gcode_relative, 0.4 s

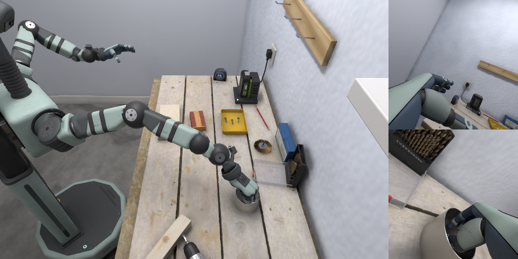R 430 -787 33, 4 -16 -99, 17 -97 16, 5, tips 13 26 104, 13 51 105, 5 37 62, -9 34 55. L 541 81 190, 16 -98 -8, -95 -13 -28, 81, tips 13 10 103, 18 -89 104, 3 -89 105, -11 -90 102. Camera -17 -980 814, 49 51 -71, 72 -70 0

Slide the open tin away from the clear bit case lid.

T1 G91 G1 X-27.3 Y-27.1 Z0.0 A0.0 B0.0 C0.0 S0.3
T1 M100 (thumb) 0.5 6.2 -2.6
T1 M100 (index) 0.8 -2.9 -2.7
T1 M100 (middle) 0.0 0.1 -1.1
T1 M100 (ring) 0.0 0.0 -0.8
